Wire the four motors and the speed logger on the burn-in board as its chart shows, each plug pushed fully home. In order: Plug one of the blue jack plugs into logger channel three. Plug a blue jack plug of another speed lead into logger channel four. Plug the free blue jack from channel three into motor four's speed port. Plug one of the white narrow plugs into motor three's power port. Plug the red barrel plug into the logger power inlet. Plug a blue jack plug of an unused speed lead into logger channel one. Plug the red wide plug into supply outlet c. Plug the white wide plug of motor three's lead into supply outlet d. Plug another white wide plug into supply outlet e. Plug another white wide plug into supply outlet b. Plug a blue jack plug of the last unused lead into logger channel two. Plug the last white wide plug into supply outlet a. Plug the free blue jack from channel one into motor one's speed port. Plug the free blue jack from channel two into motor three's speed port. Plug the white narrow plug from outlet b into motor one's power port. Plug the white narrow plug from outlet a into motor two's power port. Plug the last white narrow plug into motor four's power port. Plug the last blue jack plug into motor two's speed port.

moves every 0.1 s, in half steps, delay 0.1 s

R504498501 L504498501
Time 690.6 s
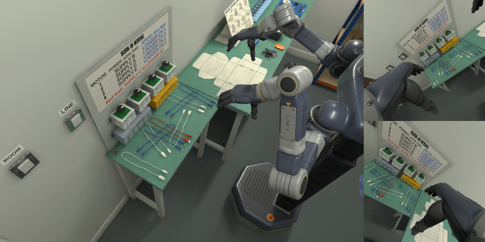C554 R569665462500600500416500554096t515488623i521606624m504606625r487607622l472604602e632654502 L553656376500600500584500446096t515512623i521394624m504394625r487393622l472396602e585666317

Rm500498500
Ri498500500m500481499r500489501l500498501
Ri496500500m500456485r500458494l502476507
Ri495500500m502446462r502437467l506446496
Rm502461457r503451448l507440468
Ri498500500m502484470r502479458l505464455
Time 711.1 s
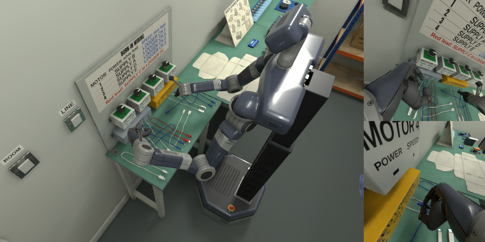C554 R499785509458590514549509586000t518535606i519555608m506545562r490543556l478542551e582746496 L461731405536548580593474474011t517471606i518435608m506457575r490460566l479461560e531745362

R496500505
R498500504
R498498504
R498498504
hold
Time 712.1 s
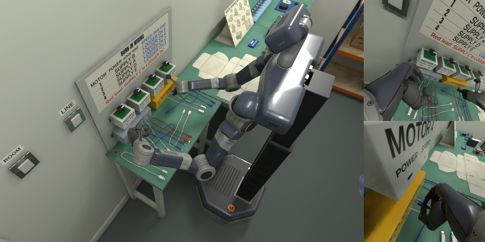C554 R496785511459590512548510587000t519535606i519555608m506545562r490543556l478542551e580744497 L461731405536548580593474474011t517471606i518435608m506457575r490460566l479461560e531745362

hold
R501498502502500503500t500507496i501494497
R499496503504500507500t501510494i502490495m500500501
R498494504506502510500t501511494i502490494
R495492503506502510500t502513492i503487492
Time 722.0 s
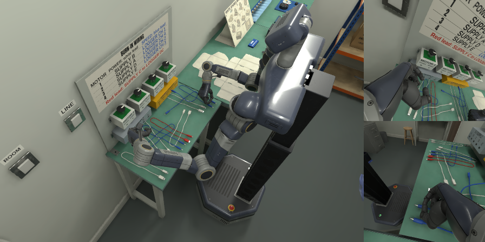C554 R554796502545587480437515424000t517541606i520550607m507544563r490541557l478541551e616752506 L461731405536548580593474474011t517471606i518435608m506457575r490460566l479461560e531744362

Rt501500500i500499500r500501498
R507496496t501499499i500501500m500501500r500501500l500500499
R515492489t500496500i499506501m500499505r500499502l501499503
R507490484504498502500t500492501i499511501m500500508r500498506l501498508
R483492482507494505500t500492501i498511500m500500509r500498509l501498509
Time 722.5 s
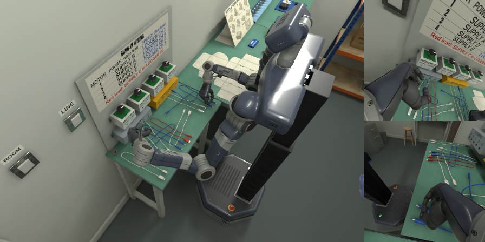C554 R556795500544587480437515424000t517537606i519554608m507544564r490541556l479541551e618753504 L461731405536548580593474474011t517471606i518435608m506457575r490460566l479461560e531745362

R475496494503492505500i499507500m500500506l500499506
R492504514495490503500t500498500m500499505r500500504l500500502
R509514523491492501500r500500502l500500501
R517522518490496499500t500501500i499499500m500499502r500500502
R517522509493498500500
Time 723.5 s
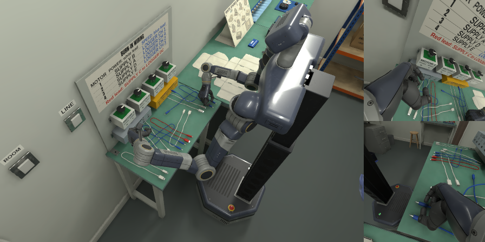C554 R555800503544588480442510419006t517531606i518562608m507543574r490540566l479539560e615751508 L461731405536548580593474474011t517471606i518435608m506457575r490460566l479461560e531745362

hold
R500502496
R496506493499500498500
R496508493
R498506497
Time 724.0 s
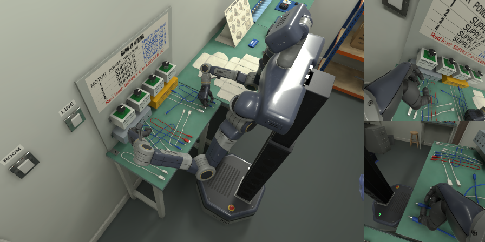C554 R554801502545587480443511419006t517531606i518562608m507543574r490540566l479539560e614751508 L461731405536548580593474474011t517471606i518435608m506457575r490460566l479461560e531745362

R501512497
R502518499
R503516501
R503512501
hold
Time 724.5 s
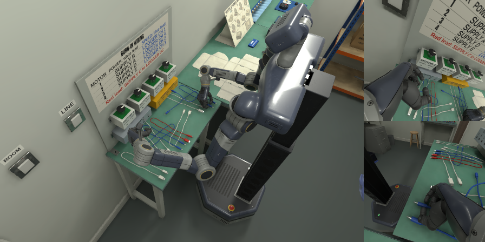C554 R554804501544587479443510419006t517531606i518562608m506543574r490540566l479539560e614751508 L461731405536548580593474474011t517471606i518435608m506457575r490460566l479461560e531744362

Rm500501501
hold
hold
Rt500504500i500496500
Rt500505500i500495500
Ri500495500
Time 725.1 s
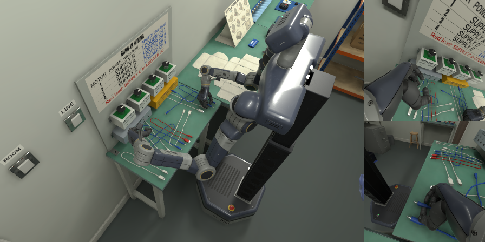C554 R554804501543588479442509419001t517535607i518559608m506543574r490540566l479539560e614751507 L461731405536548580593474474011t517471606i518435608m506457575r490460566l479461560e531744362

Ri501495500
Ri501495500
Rt501501497i501496497m500500499r500500499l500500499
Rt501507494i501492494m500500497r500500497l500500497
Rt502512492i502489492m500500497l501500497
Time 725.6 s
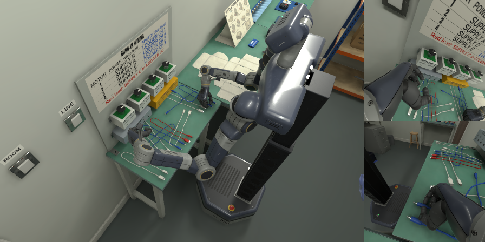C554 R553804501543588479442509419000t518535606i519556608m506543573r490540565l478539558e614751507 L461731405536548580593474474011t517471606i518435608m506457575r490460566l479461560e531744362

Rm500500497r500500497
R505500501501500497500t501514493i502488493m500500497r500500497l501501498
R505494501499500498500m501500497r500500497l501500498
R503486501m501500497r500500497l500500498
R502480499500500500500t500509496i499491495m500500497r500500497l500500498
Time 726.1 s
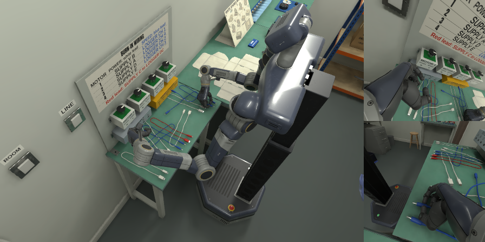C554 R554803501544587479443509419000t518536606i522556608m507543568r491540560l479539555e614751507 L461731405536548580593474474011t517471606i518435608m506457575r490460566l479461560e531745362

R502476499t500505497i498494496m500500497l500500498
R503474501500502500500m500500497r500501498l500501498
R500472504502512499500t501506497i501494497
R497470506502524496500m500501498l500501499
R491468512502536496500r499501499l500501499
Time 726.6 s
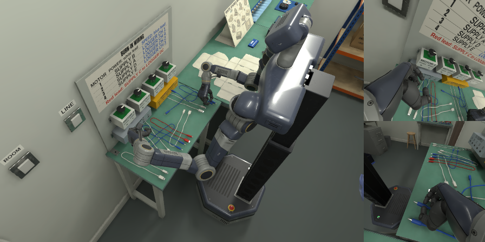C554 R553795502543587476435511425000t518535606i519556608m507544564r491540557l479541552e616752506 L461731405536548580593474474011t517471606i518435608m506457575r490460566l479461560e531744362

R483468519504546495500
R477472525503556494500e513504490
R475476524502560492500m500501500r500502499
R475480524502562492500
R476486523502562492500t501507497i501493496
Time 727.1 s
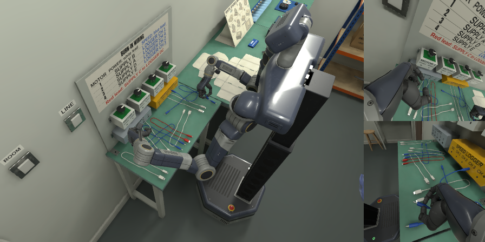C554 R546788507531586458407518468000t518535606i519556608m507545563r490543556l478541551e619754501 L461731405536548580593474474011t517471606i518435608m506457575r490460566l479461560e531744362

R477488520500562493500t501508496i501492495
R478488518499562491500t501510495i501491495
R480490517499564491500t501511494i501490494
R480492514499564494500t502510495i502491495
R479492512499562494500t501511494i502490494
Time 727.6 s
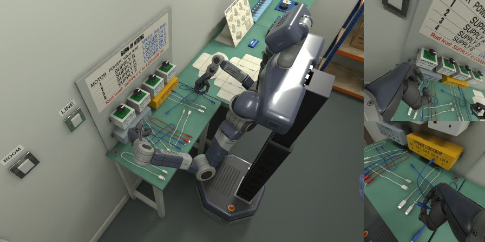C554 R539785512510584446405525521001t518535607i518556608m507545563r490543556l478541551e620756494 L461731405536548580593474474011t517471606i518435608m506457575r490460566l479461560e531744362

R479490512498562492500t502512493i503489493
R480492509496562493500t502514492i503487492
R480492505494564494500
R479492503495564496500
R477492504495562496500
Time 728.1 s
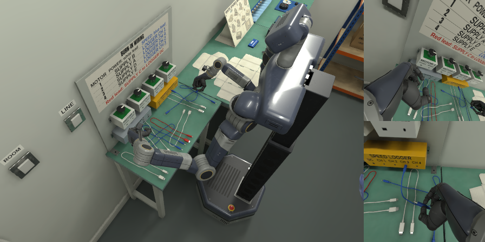C554 R531783515479582447440532573001t518535607i518556608m507545563r490543556l478541551e621757483 L461731405536548580593474474011t517471606i518435608m506457575r490460566l479461560e531744362

R476494502495562496500
R474494499495564496500
R475494496494564497500
R472492496494564497500
R466494494495564499500e471494554
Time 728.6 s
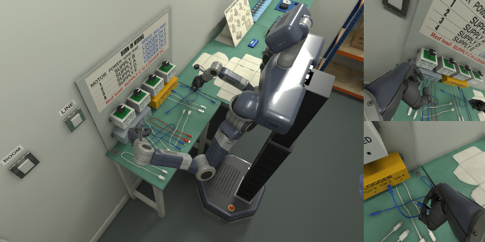C554 R522781515454581463493538592001t518535607i518556608m507545563r490543556l478541551e619757486 L461731405536548580593474474011t517471606i518435608m506457575r490460566l479461560e531744362

R462496494493564500500
R461500497493558500500
R460504498496548500500
R463508503496538500500
R469510507497530502500t501510495i502491495m500500499
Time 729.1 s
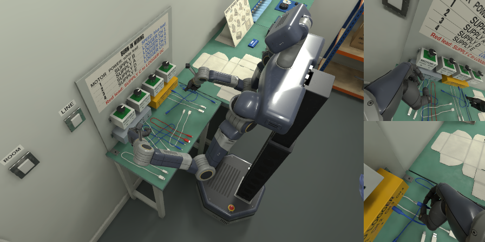C554 R511782515442580485535542584001t518535607i518556608m507545563r490543556l478541551e608754498 L461731405536548580593474474011t517471606i518435608m506457575r490460566l479461560e531745362

R479510508498520501500t500506497i501494497l500501499
R488508507498512501500
R494502506t501506497i501494496
hold
hold
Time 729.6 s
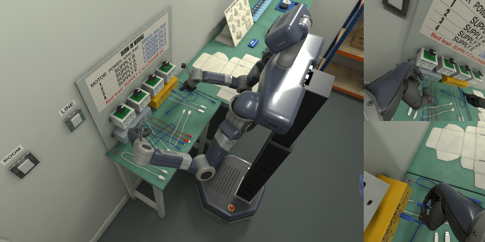C554 R506784517440579492546543577001t518535607i519556608m507545562r490543556l478542550e600752501 L461731405536548580593474474011t517471606i518435608m506457575r490460566l479461560e531745362

hold
R500500504500498500500
R494500510501494502500
R492500514501492502500
R493500511501494502500
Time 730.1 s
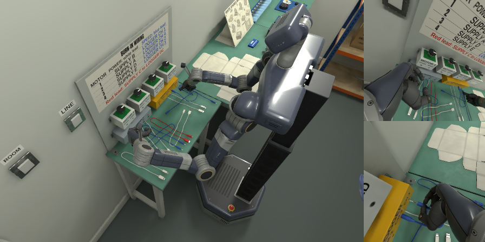C554 R505784518440579490544543579001t518535607i519556608m507545562r490543556l478542550e600751501 L461731405536548580593474474011t517471606i518435608m506457575r490460566l479461560e531745362

R495498507501496502500
R496498505
R496500505
R498500504
R499498503
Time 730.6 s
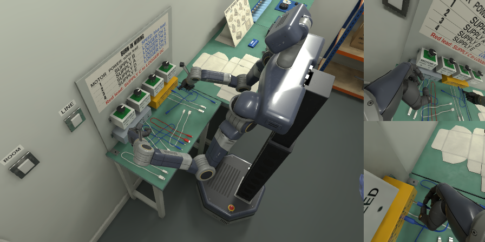C554 R503784520439579489541543580001t518535607i519556608m507545562r490543556l478542550e599751502 L461731405536548580593474474011t517471606i518435608m506457575r490460566l479461560e531745362

R499498503
R499498503
R498498501
hold
R501500502
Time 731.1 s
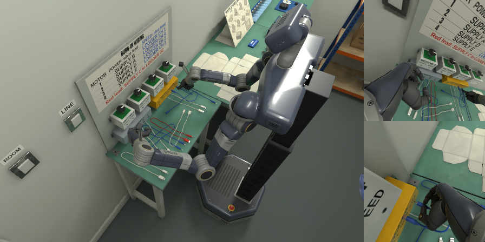C554 R502784520439579489541543580001t518535607i519556608m507545562r490543556l478542550e598750503 L461731405536548580593474474011t517471606i518435608m506457575r490460566l479461560e531745362

hold
hold
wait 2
R501498502t501510495i502492495m500500501l500499501
R499498503t501512493i502490494
R497498502501502502500t501513492i502489493
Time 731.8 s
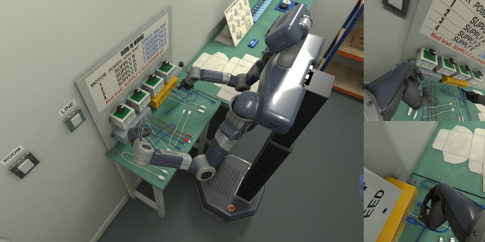C554 R502784520439579489541543580001t518535607i519556608m507545562r490543556l478542551e598750503 L461731405536548580593474474011t517471606i518435608m506457575r490460566l479461560e531745362

R493496504t502516491i503486491
R491496505t502518489i502484489
R489496504t504520487i502482487
R490500506t505522486i504480486
R490498506t505524484i504479484
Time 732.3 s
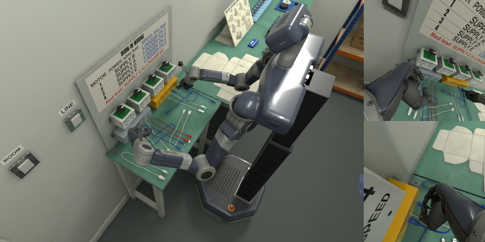C554 R501784521439579490542543580000t516535607i519556608m507545563r490543556l478541551e596750504 L461731405536548580593474474011t517471606i518435608m506457575r490460566l479461560e531745362

R488496507t505524483e491492512
R486496508e491490512
Rt505523484
hold
hold
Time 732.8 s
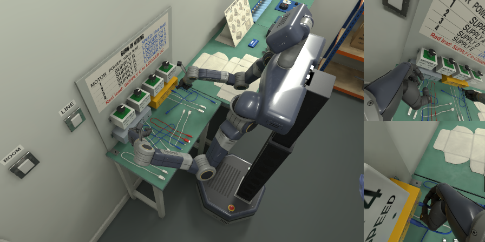C554 R499784522439579490542543580000t515537606i518556609m507545563r490543556l478541551e595748505 L461731405536548580593474474011t517471606i518435608m506457575r490460566l479461560e531744362

hold
R490492503500500504500
R489490504501500506500
R487492505503500505500t506522485i505478482
R485492506503500505500
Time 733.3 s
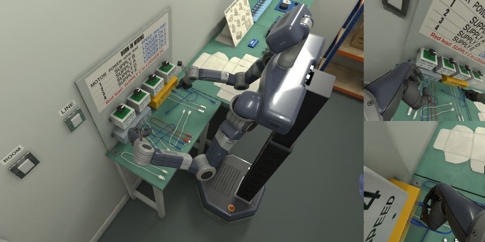C554 R499784522438578491542543580000t515537606i518557609m507545563r490543556l478541551e595749505 L461731405536548580593474474011t517471606i518435608m506457575r490460566l479461560e531744362

hold
hold
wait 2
R497496502501500502500t504512494i503487492
R503500501500500500500t501500500i500499500
Rt500498500i500501500
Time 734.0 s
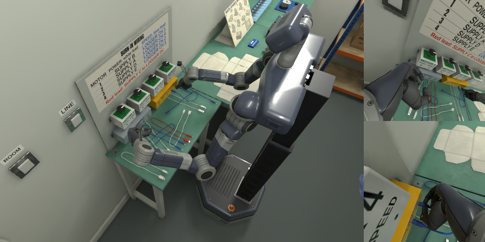C554 R498784522437577491542543579000t515536606i518556609m507545563r490543556l478541551e595749505 L461731405536548580593474474011t517471606i518435608m506457575r490460566l479461560e531744362

R502498499t500497500i500503500
R503492498t500496501i500505500
R507484496t500495500i499506499m500499503r500499502l500500501
R515474494t501498500i499504499m500499506r500497503l501499504
R522466490t502500500i500501499m500498507r500498506l501499503
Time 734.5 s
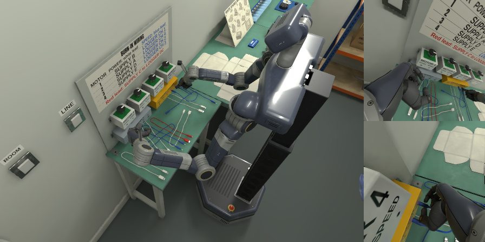C554 R500780521437577491542543580008t515531606i518563608m507544566r490541558l478541553e596749504 L461731405536548580593474474011t517471606i518435608m506457575r490460566l479461560e531744362

R532466484m500500506r500499503l501498505
R540470477m500500505r500500502l500500503
R538476462502490499500t501500500r500500502l500500503
R529478446502478499500
R517480423501466497500r500500502l501499502e512506493
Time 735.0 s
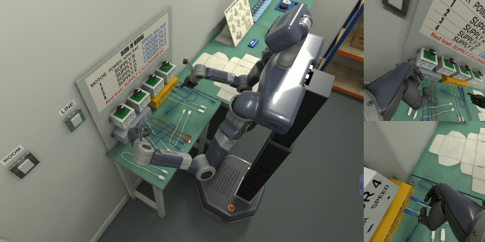C554 R508773512439578487536543583006t517532606i518563608m507544574r490540563l478540558e602752500 L461731405536548580593474474011t517471606i518435608m506457575r490460566l479461560e531744362

R507482401501458497500r500500502e501502497
R498486394501452497500r500500502e492500498
R491490398502448496500r500500502e487496501
R487496406505444497500e481492504
R483502412509442499500e479492508
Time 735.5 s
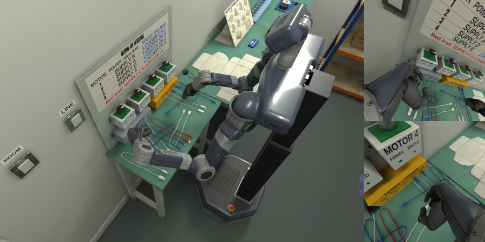C554 R507770483454581463495539592006t518532606i518563608m507544574r490540566l479539559e599751500 L461731405536548580593474474011t517471606i518435608m506457575r490460566l479461560e531744362

R480512426515440503500
R477522444522440506500
R476538470525442511500
R475552496529448518500
R477558520528458521500e545510502
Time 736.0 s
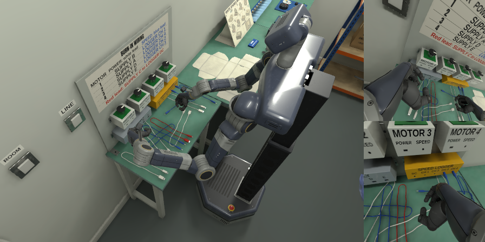C554 R501779471470587461444517581006t518532606i518563608m507544574r490540566l479539559e600752502 L461731405536548580593474474011t517471606i518435608m506457575r490460566l479461560e531745362

R484560535524470521500e547510498
R489554537517480518500e543510494
R493546527513486514500e532508491
R497534518508492509500e521506492
R501522509504496507500e513504495
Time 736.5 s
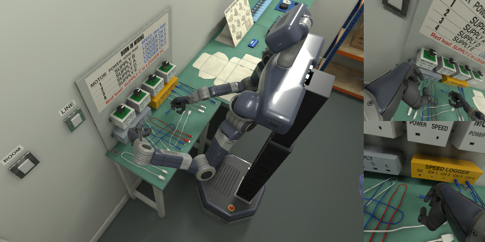C554 R497792478465588468428496570006t518532606i518563608m507544574r490540566l479539559e609754500 L461731405536548580593474474011t517471606i518435608m506457575r490460566l479461560e531745362

R502512503
hold
R504498502500500500500
hold
hold
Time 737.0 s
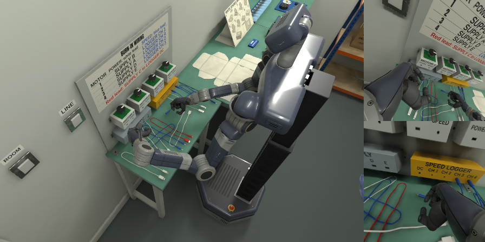C554 R497794479464588469428495569006t518532606i518563608m507544574r490540566l479539559e610754500 L461731405536548580593474474011t517471606i518435608m506457575r490460566l479461560e531745362

hold
Rt512506502i499508504m499500506r500500501
Rt534521500i499537510m498510532r499500517l500499504
Rt544539489i502561502m497553551r496526548l496507529
Rt534550475i507564485m498597528r492578546l488542544
Rt507551468i509541480m500595492r494597513l478575523
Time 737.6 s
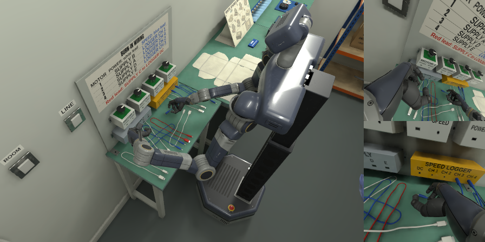C554 R497794479464588469428495569020t560560603i518614616m504575623r488552605l480542580e610754500 L461731405536548580593474474011t517471606i518435608m506457575r490460566l479461560e531745362

Rt488537476i507518487r496574482l483572496
Rt489517489i503504496m501511492r500523488l494535488
Rt494501501i498493507m500491507r500503498l499510492
Rt498486510i493465524m499453520r501474515l501495504
Rt491472513i491433528m500412499r504432510l508461513
